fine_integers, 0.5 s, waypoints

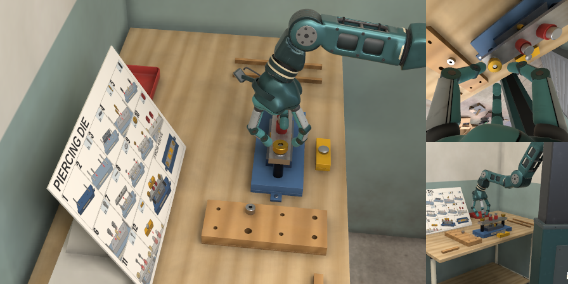R 464 265 940, -9 -15 -98, -48 -86 18, 46, tips 0 -32 152, 27 16 152, -28 16 152. Base. Camera -131 1168 1849, 49 -57 -66, -75 -66 0
46394,26535,94040,28754,-7455,-680,4641,0,-3173,15243,2686,1551,15238,-2751,1589,15226,0,0,0

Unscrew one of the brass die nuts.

46648,26703,91207,28769,-7472,-581,4690,0,-3169,15263,2713,1578,15248,-2779,1616,15236,0,0,1
